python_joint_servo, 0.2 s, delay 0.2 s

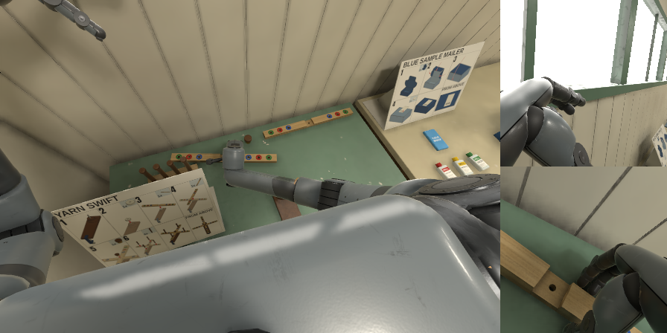R joints 19 12 -58 66 -16 -57 87, 536 -47 18, 1 1 -100, 97 -25 0, 49, tips 17 14 124, 26 79 125, 6 79 125, -15 79 121. L joints 30 33 11 126 86 -75 33, 520 112 637, -6 -82 -57, -83 36 -43, 96, tips 17 13 122, 29 -106 123, 6 -107 125, -18 -107 121. Torso joints 858. Base. Head -14 64. Camera 110 -15 791, 42 -11 -90, -25 -97 0
right.servo_j([0.339, 0.218, -1.020, 1.148, -0.285, -0.989, 1.517])
right.gripper.move(0.049)
right.move_thumb(0.017, 0.014, 0.124)
right.move_index(0.026, 0.079, 0.125)
right.move_middle(0.006, 0.079, 0.125)
right.move_ring(-0.015, 0.079, 0.121)
left.servo_j([0.524, 0.577, 0.191, 2.192, 1.499, -1.315, 0.569])
left.gripper.move(0.096)
left.move_thumb(0.017, 0.013, 0.122)
left.move_index(0.029, -0.106, 0.123)
left.move_middle(0.006, -0.107, 0.125)
left.move_ring(-0.018, -0.107, 0.121)
torso.move(0.858)
base.move(0.000, 0.000, 0.000)
head.move(-0.250, 1.120)

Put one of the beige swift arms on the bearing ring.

right.servo_j([0.336, 0.221, -1.019, 1.154, -0.285, -0.990, 1.516])
right.gripper.move(0.034)
right.move_thumb(0.017, 0.023, 0.124)
right.move_index(0.025, 0.070, 0.125)
right.move_middle(0.006, 0.070, 0.125)
right.move_ring(-0.014, 0.070, 0.121)
